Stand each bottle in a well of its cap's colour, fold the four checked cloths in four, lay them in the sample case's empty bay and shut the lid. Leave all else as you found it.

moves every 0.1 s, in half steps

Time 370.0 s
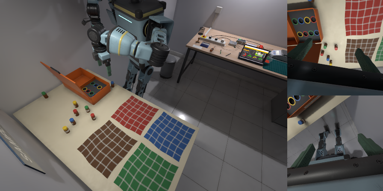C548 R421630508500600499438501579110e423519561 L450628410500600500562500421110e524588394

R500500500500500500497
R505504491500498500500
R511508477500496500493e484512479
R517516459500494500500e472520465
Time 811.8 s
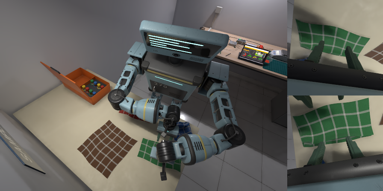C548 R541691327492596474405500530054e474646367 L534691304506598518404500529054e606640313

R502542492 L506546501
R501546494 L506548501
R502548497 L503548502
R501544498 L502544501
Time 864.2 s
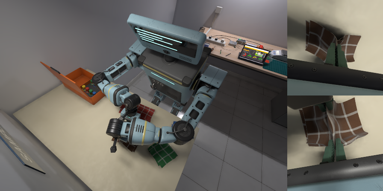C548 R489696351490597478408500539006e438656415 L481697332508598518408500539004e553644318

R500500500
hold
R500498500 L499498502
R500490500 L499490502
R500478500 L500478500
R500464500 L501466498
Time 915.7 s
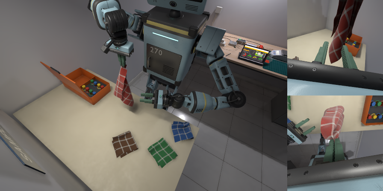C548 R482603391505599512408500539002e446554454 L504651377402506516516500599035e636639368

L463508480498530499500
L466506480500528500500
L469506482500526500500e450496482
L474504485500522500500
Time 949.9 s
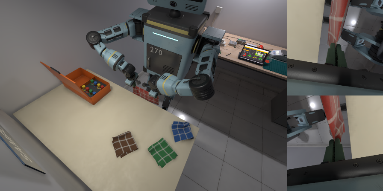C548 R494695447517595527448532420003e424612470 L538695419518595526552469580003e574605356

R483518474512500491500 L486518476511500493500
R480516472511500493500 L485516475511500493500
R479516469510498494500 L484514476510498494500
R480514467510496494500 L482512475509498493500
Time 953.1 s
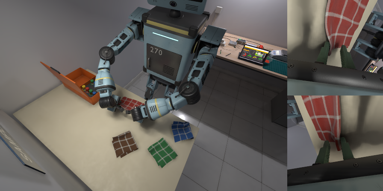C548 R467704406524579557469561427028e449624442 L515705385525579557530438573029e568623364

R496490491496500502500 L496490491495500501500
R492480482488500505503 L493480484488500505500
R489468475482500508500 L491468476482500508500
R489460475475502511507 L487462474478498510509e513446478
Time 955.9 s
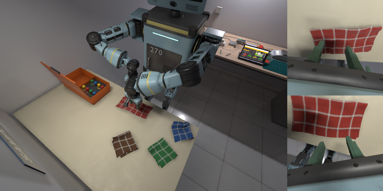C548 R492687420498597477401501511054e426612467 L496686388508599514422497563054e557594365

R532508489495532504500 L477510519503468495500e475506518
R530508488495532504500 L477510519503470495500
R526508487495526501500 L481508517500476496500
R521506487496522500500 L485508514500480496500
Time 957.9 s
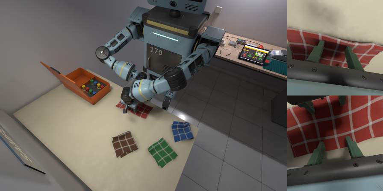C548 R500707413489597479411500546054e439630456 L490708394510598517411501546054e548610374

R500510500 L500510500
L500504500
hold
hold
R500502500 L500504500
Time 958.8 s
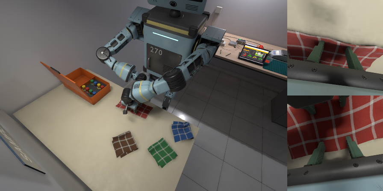C548 R500709413489597479411500546054e440632456 L490710394509598517411501546054e547612375

L502508501
hold
hold
R498506499500500500494 L502508501500500500493
L502506501
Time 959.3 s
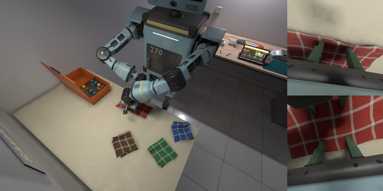C548 R500709412490597478411501546048e440632456 L490710394509598517411500546048e547612375

R497504501
L501504498
R497506501501500503495 L503504499501500498496
hold
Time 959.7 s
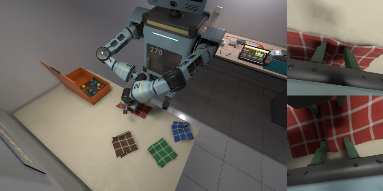C548 R500709412490597478411501546043e440632456 L490710394509598517411500546044e547612375

L502506501
hold
R497506501502500501495 L502506501500500500494
hold
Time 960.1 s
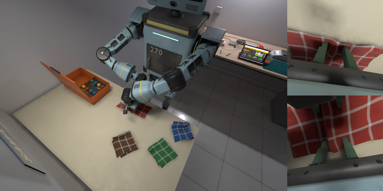C548 R500709412489597479411500546038e440632456 L490710394509598517411500546038e547612375

hold
hold
R497506501500500500495 L503506499501500498496
hold
L500506500
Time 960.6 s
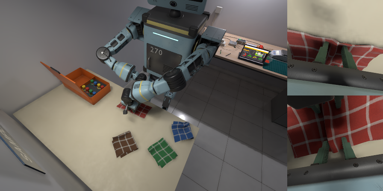C548 R500709412490597478411501546033e440632456 L490710394509598517411501545034e547612375

hold
R497506501502500501495 L502506501500500500494
hold
hold
L503508499
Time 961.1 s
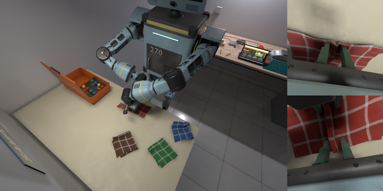C548 R500709412490597479411500546028e440632456 L490710394509598517411500545028e547612375

R499506502499500502495 L503508499500500500496
hold
R499508502502500501500 L502506501
hold
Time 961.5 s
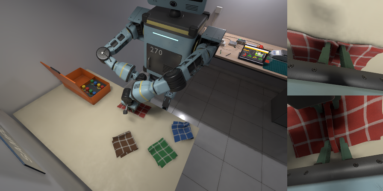C548 R500709412489597478411500546024e440632456 L490710394509598517411500545024e548612375

R499506502502500501495 L502506501501500498494
hold
L503508499
hold
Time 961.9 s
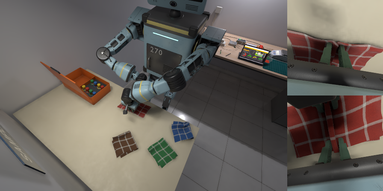C548 R500709412489597479411500546019e440632456 L490710394509598517411500545019e547612375

R497508501500500500495 L503506499500500500495
hold
R499506502
L502508501
R499506502502500501493 L502508501501500498493
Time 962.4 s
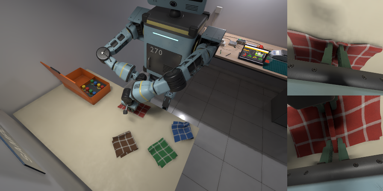C548 R500709412489597478411500546015e440632456 L490710394509598517411500545015e548612375

R499508502502500501493 L503508499501500498493
R497508501500500500495 L503506499500500500495
R499506502500500500495 L503508499500500500495
R499506502500500500495
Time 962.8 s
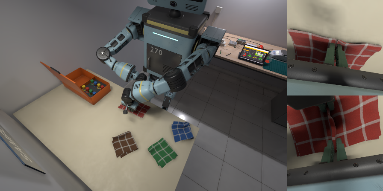C548 R500709412489597478411500546009e440632456 L491710394509598517411500545004e548612375

R498508499501500498495
R497508501501500498495 L500506500
R497508501
L501508498498502499490
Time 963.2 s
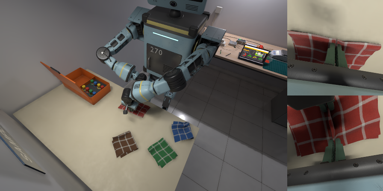C548 R500709412489597478411500546005e440632456 L490710394509598517411500545004e548612375

R499506502
L501506498500500500500
hold
R499506502502500501490
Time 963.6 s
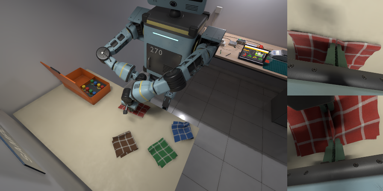C548 R500709412489597478411500546004e440632457 L490710394509598517411500546004e548612375

hold
hold
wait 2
R499496502 L501498498
R499484502 L501486498
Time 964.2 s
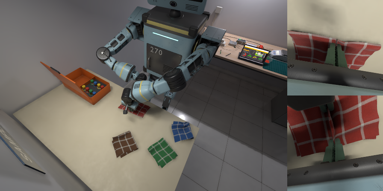C548 R500709412489597479411500546004e440632456 L491710394509598517411500546003e548612375

R500468500 L499470497
R500458500 L501458498
R502452501 L500454500
R502450501e492472493 L500452500
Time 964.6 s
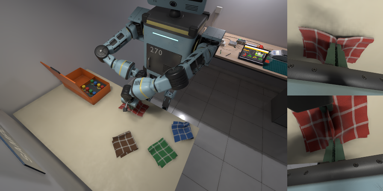C548 R500700412489597479411500546004e438628456 L491702394509598517411500546003e549606373

R500450500e491470492 L500452500
R500448500e492472493 L500452500
R501450503e492474493 L500452500
R499448502e494472494 L500450500
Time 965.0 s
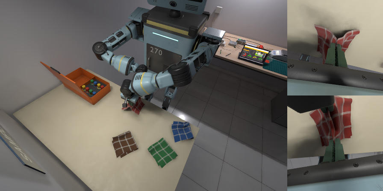C548 R500688412489597479411500546004e436622454 L490691394509598517411500546003e550598370

R497450501502498504500e496470491 L501452498
R491450499503496506500e498466487 L497452498501498503500
R478458501505494512500e496464491 L486456501504494509500
R464464502509492517500 L472460500507490516500
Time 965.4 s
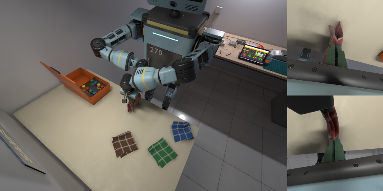C548 R497678413484597480410494543004e435615452 L489680394506598518410497544003e553591368

R454470503510490518500 L461466500509488519500
R447480504509488519500 L454476499511488520500
R444492504508488521500 L449488500511486525500
R444500504509488524500 L447500499510486527500
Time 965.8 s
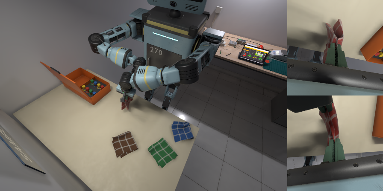C548 R488673413474595484408481535004e433608454 L481675394491597525408482536003e555592366

R447508504508486526500 L452508499510486527500
R455512501508488526500 L460512497508486526500
R474516501507492523500 L478516498507490523500
R494518499505494519500 L496518500505494519500
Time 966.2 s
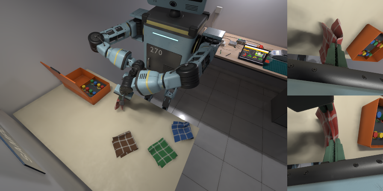C548 R477676414457589487412461525003e433607452 L471677394469590529411461524003e558597365

R505516499504496514500 L506516497504498514500
R510510499502500508500 L508510498502500508500
R507506500 L505506499
R503504499502500501500
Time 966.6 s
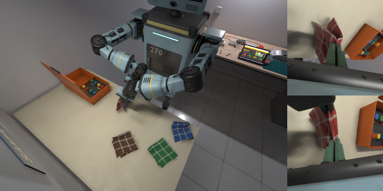C548 R478678413451586488414454523003e437609448 L473679394462587531414455523003e561599362

hold
hold
hold
hold
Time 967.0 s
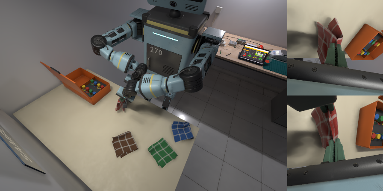C548 R478678413450586489414454523003e437609448 L473679394462587531414455523003e561599362

hold
hold
hold
hold
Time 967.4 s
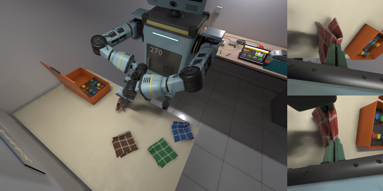C548 R478678413450586489414454523003e437609448 L473679394462587531414455523003e561599362

hold
hold
hold
hold
